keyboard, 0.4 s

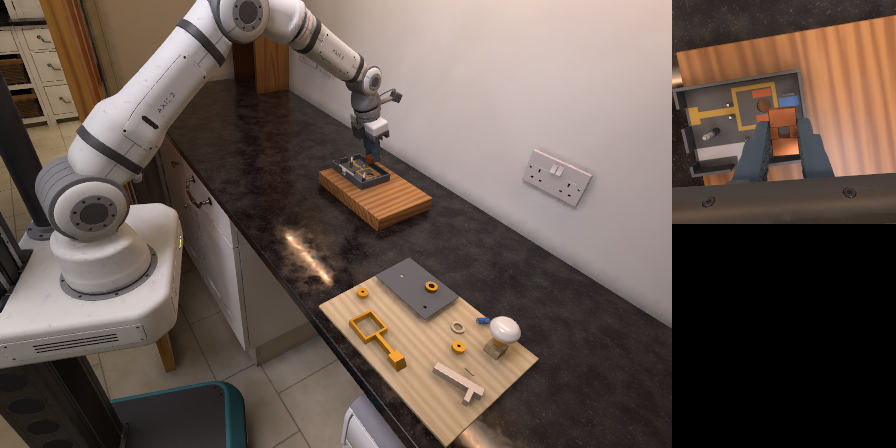R 137 500 995, 23 96 14, 52 0 -85, 23. Base. Camera 631, 4 60 80, 100 -7 0

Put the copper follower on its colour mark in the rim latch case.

> d4 f12 w25 q2 l1 x23
